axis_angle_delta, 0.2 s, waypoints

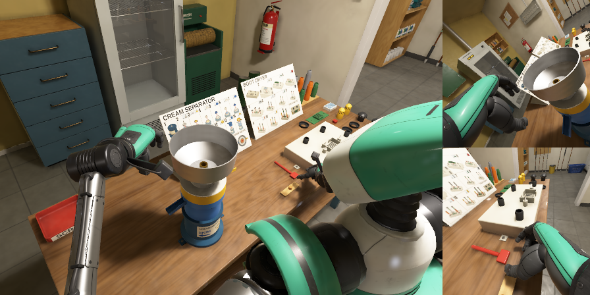R 536 -273 781, 62 24 -75, 36 -93 0, 35, tips 15 12 124, 15 81 125, 6 44 74, -10 40 66, -21 39 60. L 417 360 1150, 36 -18 -91, -78 48 -40, 57, tips 15 -11 124, 24 -83 125, 6 -83 125, -10 -40 66, -21 -39 60. Camera -80 401 1586, 70 -31 -64, -36 -93 6

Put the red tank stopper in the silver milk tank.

right position: 0.0 0.0 0.0; gripper: 3.5; thumb: 0.0 0.0 0.0; index: 0.0 0.0 0.0; middle: 0.0 0.0 0.0; ring: 0.0 0.0 0.0; little: 0.0 0.0 0.0
left position: 0.6 2.3 -1.3; rotation: 0.19 0.47 0.86 10.4; gripper: 5.7; thumb: 0.0 -0.1 0.0; middle: 0.0 0.0 0.0; ring: 0.0 0.0 0.0; little: 0.0 0.0 0.0
